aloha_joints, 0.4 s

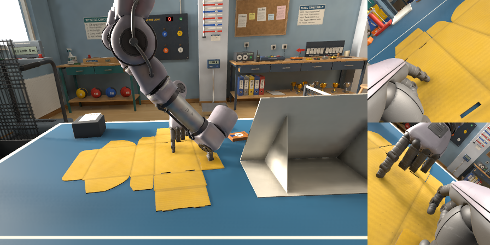R joints -18 0 58 -117 54 53, 191 -57 13, 3 17 -99, 14 98 17, 26, tips 16 18 107, 23 75 110, 5 43 74, -11 40 66, -27 37 59. L joints -27 -2 71 -138 59 52, 99 65 12, 0 0 -100, 18 98 0, 73, tips 15 13 123, 26 -107 124, 5 -43 75, -11 -40 66, -27 -38 60. Torso joints 679. Base. Camera -50 -731 401, 21 91 -35, 97 -24 -4
[-0.474, -0.026, 1.234, -2.411, 1.037, 0.912, 0.76, 0.015, 0.013, 0.123, 0.026, -0.107, 0.124, 0.005, -0.043, 0.075, -0.011, -0.040, 0.066, -0.027, -0.038, 0.060, -0.307, -0.001, 1.017, -2.041, 0.943, 0.920, 0.27, 0.016, 0.018, 0.107, 0.023, 0.075, 0.110, 0.005, 0.043, 0.074, -0.011, 0.040, 0.066, -0.027, 0.037, 0.059, 0.679, 0.000, 0.000, 0.000]

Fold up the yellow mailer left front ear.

[-0.467, -0.029, 1.192, -2.401, 1.003, 0.889, 0.60, 0.020, -0.006, 0.127, 0.024, -0.090, 0.128, 0.005, -0.043, 0.075, -0.011, -0.040, 0.066, -0.027, -0.037, 0.060, -0.420, 0.020, 1.320, -2.121, 1.045, 1.111, 0.28, 0.015, 0.018, 0.108, 0.023, 0.075, 0.110, 0.005, 0.044, 0.074, -0.011, 0.040, 0.065, -0.027, 0.037, 0.059, 0.678, 0.000, 0.000, 0.000]
